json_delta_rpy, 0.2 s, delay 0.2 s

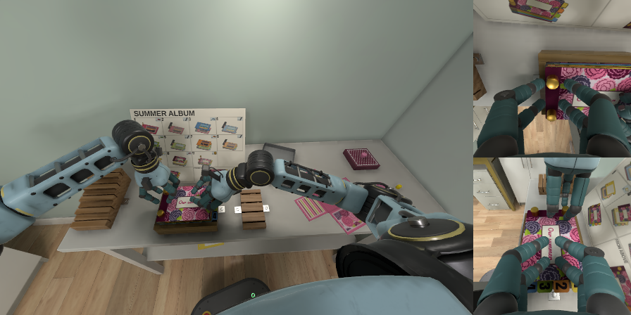R 397 -6 101, 26 73 -63, 95 -32 1, 8, tips 18 -12 131, 19 12 131, -19 12 131, -19 -11 131. L 448 96 90, -9 2 -100, -28 -96 0, 27, tips 18 25 132, 19 -18 131, -19 -18 131, -19 18 131. Base. Head -20 49. Camera 123 -27 566, 62 -23 -75, -34 -94 0

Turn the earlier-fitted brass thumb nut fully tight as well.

{"left": {"position": {"x": 0.1, "y": -0.3, "z": -0.1}, "rotation": {"roll": 0.2, "pitch": 0.1, "yaw": 0.0}, "grip": 0.22, "thumb": {"thumb_x": 0.2, "thumb_y": -1.3, "thumb_z": 0.0}}}
